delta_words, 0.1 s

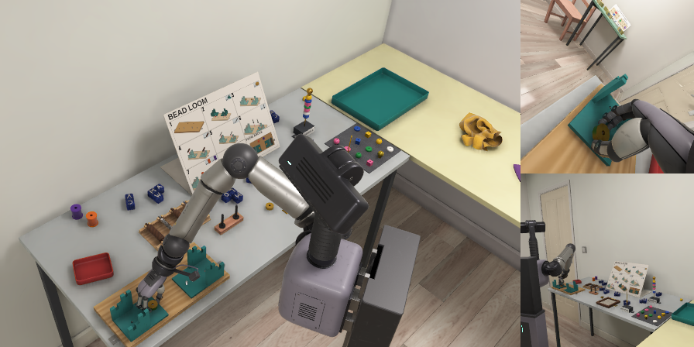R -210 1373 914, 0 100 0, -74 0 -67, 20, tips 10 22 104, 20 54 105, 5 54 104, -8 34 49. Base. Camera 2210, 4 68 73, 100 -7 0

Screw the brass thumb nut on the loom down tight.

R away 2 cw 26 tipright 1 close 15t503512497i499495499m501497498r500501499 B500500500
